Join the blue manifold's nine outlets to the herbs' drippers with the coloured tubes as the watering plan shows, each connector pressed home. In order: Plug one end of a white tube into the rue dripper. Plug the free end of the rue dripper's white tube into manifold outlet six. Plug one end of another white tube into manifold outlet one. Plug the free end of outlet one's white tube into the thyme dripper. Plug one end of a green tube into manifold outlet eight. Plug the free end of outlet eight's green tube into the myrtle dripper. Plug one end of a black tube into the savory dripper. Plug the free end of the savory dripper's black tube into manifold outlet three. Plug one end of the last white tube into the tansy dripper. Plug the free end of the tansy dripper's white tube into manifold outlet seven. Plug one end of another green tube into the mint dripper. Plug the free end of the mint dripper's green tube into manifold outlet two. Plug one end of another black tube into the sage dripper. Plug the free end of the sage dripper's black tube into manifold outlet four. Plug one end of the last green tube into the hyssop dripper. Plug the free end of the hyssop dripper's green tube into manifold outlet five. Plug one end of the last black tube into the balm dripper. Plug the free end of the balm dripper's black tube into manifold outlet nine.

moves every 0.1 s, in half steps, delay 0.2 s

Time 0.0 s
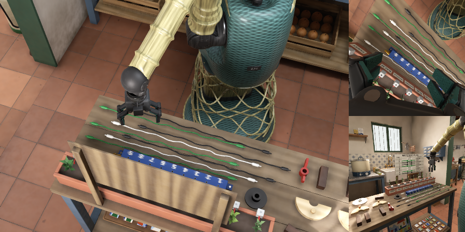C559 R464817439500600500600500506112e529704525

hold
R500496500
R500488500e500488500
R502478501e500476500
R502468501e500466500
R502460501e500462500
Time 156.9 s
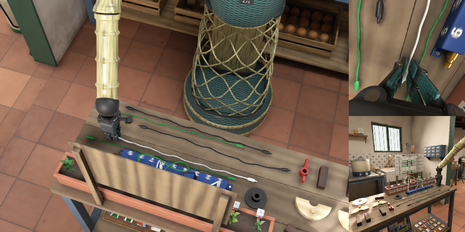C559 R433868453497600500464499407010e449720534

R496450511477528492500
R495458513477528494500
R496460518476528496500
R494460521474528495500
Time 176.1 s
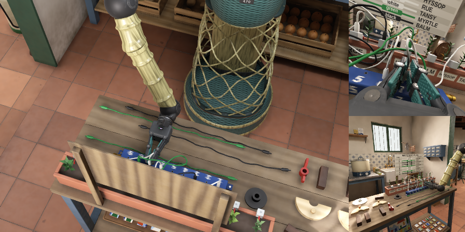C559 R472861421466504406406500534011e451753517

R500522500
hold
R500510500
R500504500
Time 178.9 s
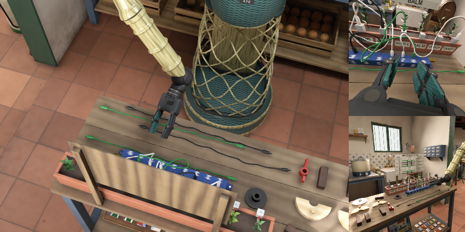C559 R481852448458553426417510554044e444724535

R542466513528522482500
R557474495528524482500
R567484480525526484500
R571492469523526483500
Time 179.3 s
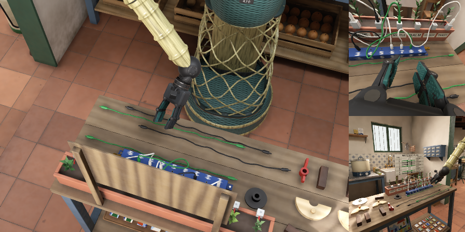C559 R488844452457572446428508569044e452714536

R572496467521528484500
R574494465517530483500
R577494464515530482500
R577496464514530484500
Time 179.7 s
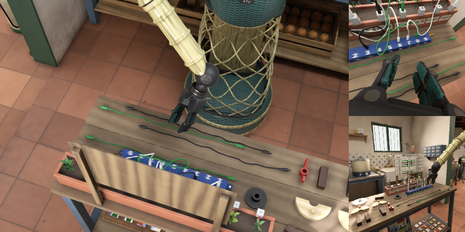C559 R504842446457585468444504583044e464714526

R578496462511532483500
R578494462509532482500
R580494463506532483500
R580494461504532482500
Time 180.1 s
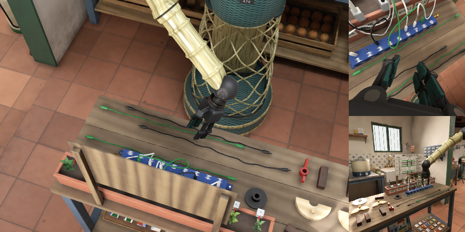C559 R521841438464592486467501594044e474721516

R580494461502532482500
R579496459501532481500
R572500454499532480500
R564510447497530480500
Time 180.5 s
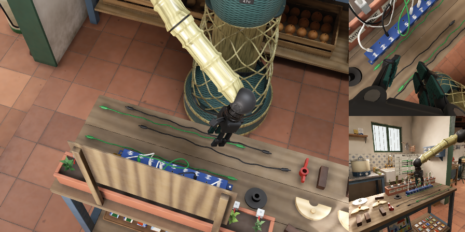C559 R537840430473596497488500599044e481726510

R540526438497530478500
R508542431496530477500
R486554433495528479500
R480560444494524481500
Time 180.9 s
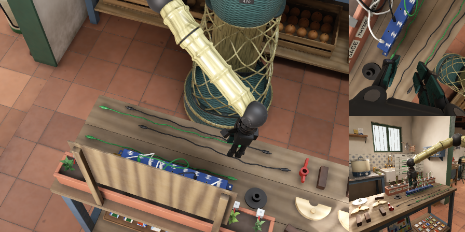C559 R551844417490599502516500599044e488739502

R485554460495518485500
R489540477495510490500
R493526489
R495516496498502499500
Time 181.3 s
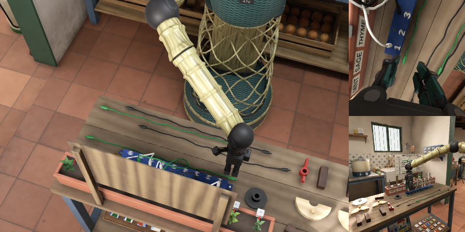C559 R548855406502600500531499595044e486750499

R498508499
hold
R500500500
hold
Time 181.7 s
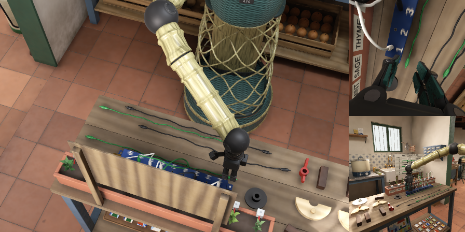C559 R547859405504600499533500594044e486753499

R500500500
R506510500500500500476
R520526499
R529542498500498500500
R529548496
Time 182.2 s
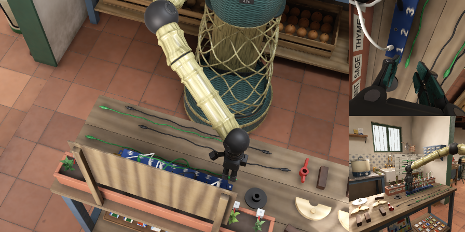C559 R548859405504600499533500594044e486753499

R524546498
R516540502
R517546511
R509524510
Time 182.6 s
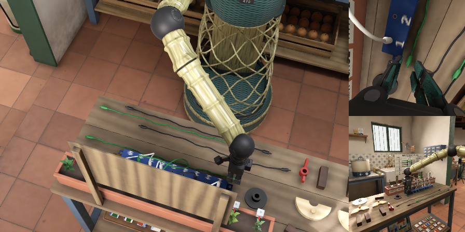C559 R553867404502600498532502595020e492760496

R499498515
R490494516
R484498509
R481502506
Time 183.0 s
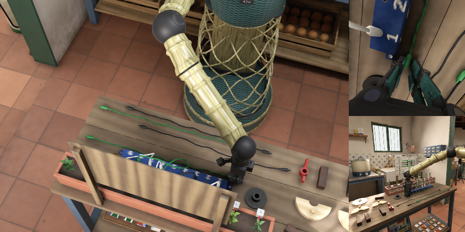C559 R555873406503600499532500595020e492761496

R479500505
R478496507
R480498508
R480500508
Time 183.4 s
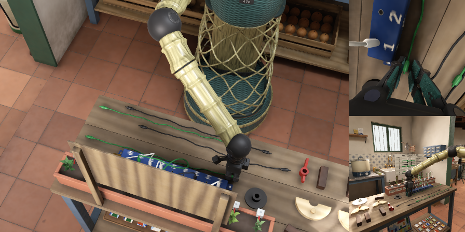C559 R550872408504600499532500595020e487759497

R484500503
R491500497
R498504495
R501512498
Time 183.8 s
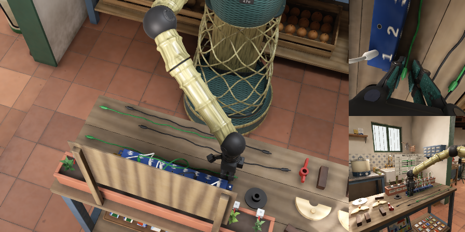C559 R546872409504600499532500595020e484759498

R502512501
hold
hold
R502506501
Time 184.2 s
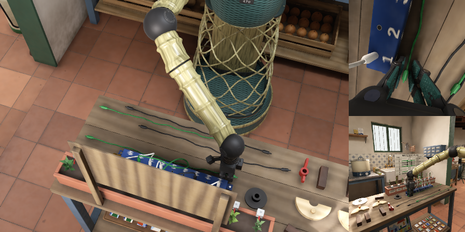C559 R546874408504600499532500595020e485760498

R500508500
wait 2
R500508500498500499490
R502508501498500499490
R500508500500500500490
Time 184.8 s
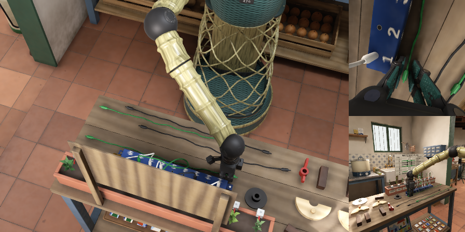C559 R546874408503600499532500595020e485760498

R501508498500500500494
R501508498498500499494
R500508500498500499494
hold
